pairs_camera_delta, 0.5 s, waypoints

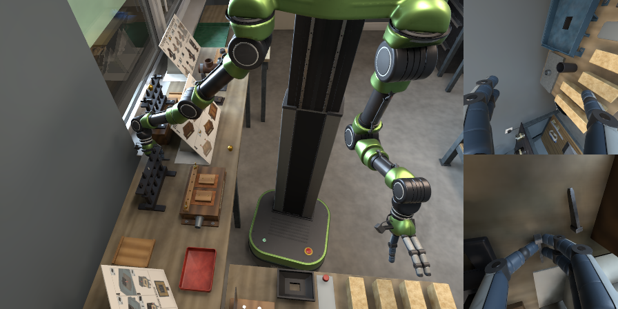R -378 18 1573, 24 46 85, 6 -88 46, 4, tips 0 -12 145, 12 10 147, -12 8 147. L 528 332 905, 8 99 -10, -6 11 99, 126, tips 0 75 145, 12 -74 147, -12 -74 147. Base. Camera 1214, -6 -64 -77

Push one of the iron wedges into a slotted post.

R: position x=+0 y=+1 z=+0 rotation rx=+0.1 ry=+0.0 rz=-0.1 grip=-4 thumb thumb_x=+0 thumb_y=+24 thumb_z=-12 index index_x=+0 index_y=-22 index_z=-10 middle middle_x=+0 middle_y=-16 middle_z=-9 | L: position x=+0 y=+0 z=+0 rotation rx=+0.0 ry=+0.0 rz=+0.0 index index_x=+0 index_y=+0 index_z=+0 middle middle_x=+0 middle_y=+0 middle_z=+0 | base forward=+0 left=+0 turn_left=+0.0
